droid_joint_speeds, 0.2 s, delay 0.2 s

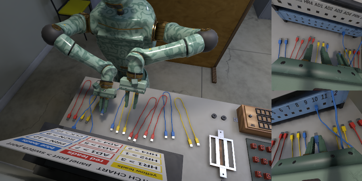R joints 129 3 -124 110 77 -81 -34, 564 2 64, 75 0 -66, -2 -100 -2, 14. L joints 139 40 -112 118 101 -82 -78, 568 159 179, 59 -1 -81, -3 -100 0, 27. Torso joints 214. Base. Camera 904 270 805, -55 -14 -82, -22 97 -2

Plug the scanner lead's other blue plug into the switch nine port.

[0.24, 0.67, -0.02, 0.46, 0.30, 0.22, -0.51, 1.00, -0.25, -0.52, -0.10, 0.00, -0.58, 0.02, 0.76, 0.76, 0.000, 0.000, 0.000, 0.00]
